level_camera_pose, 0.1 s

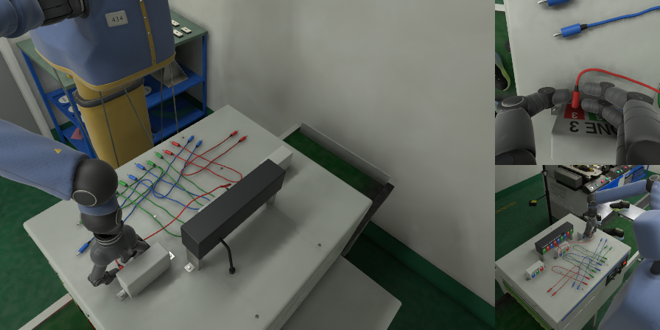R -252 868 384, -2 100 1, 65 0 76, 17, tips 0 -22 159, 15 17 161, -15 17 160. Base. Camera 887, 7 74 67, 100 -9 0
R437717346498600501565500576017t500500500i500500500m500500500 B500500500

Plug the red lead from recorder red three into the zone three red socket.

R437717346499600501566500575017t500502500i500501500m500504500
